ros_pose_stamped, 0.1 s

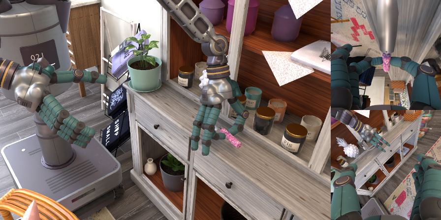R 686 -13 1037, 48 73 -48, 69 -65 -30, 202, tips 0 -119 232, 37 116 235, 0 116 235, -37 116 235. L 904 411 827, 40 -10 -91, 17 98 -3, 18, tips 0 27 207, 37 -124 232, 0 -20 210, -37 -125 232. Camera 1452 -321 1580, -64 51 -58, 62 78 0
right_pose: {position: {x: 0.6857, y: -0.0133, z: 1.0372}, orientation: {x: -0.818, y: -0.271, z: -0.398, w: 0.315}}
right_gripper: {position: 0.2017}
right_thumb: {thumb_x: 0.0000, thumb_y: -0.1190, thumb_z: 0.2321}
right_index: {index_x: 0.0368, index_y: 0.1163, index_z: 0.2347}
right_middle: {middle_x: 0.0000, middle_y: 0.1163, middle_z: 0.2347}
right_ring: {ring_x: -0.0368, ring_y: 0.1163, ring_z: 0.2347}
left_pose: {position: {x: 0.9043, y: 0.4113, z: 0.8273}, orientation: {x: 0.081, y: 0.974, z: -0.034, w: 0.207}}
left_gripper: {position: 0.0181}
left_thumb: {thumb_x: 0.0000, thumb_y: 0.0269, thumb_z: 0.2072}
left_index: {index_x: 0.0368, index_y: -0.1239, index_z: 0.2322}
left_middle: {middle_x: 0.0000, middle_y: -0.0195, middle_z: 0.2104}
left_ring: {ring_x: -0.0368, ring_y: -0.1248, ring_z: 0.2323}

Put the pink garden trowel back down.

right_pose: {position: {x: 0.6857, y: -0.0133, z: 1.0372}, orientation: {x: -0.818, y: -0.271, z: -0.397, w: 0.317}}
left_pose: {position: {x: 0.9334, y: 0.4403, z: 0.8085}, orientation: {x: 0.020, y: 0.977, z: -0.020, w: 0.210}}
left_gripper: {position: 0.0035}
left_thumb: {thumb_x: 0.0000, thumb_y: 0.0105, thumb_z: 0.1980}
left_index: {index_x: 0.0369, index_y: -0.1245, index_z: 0.2323}
left_middle: {middle_x: 0.0000, middle_y: 0.0059, middle_z: 0.1961}
left_ring: {ring_x: -0.0369, ring_y: -0.1244, ring_z: 0.2324}
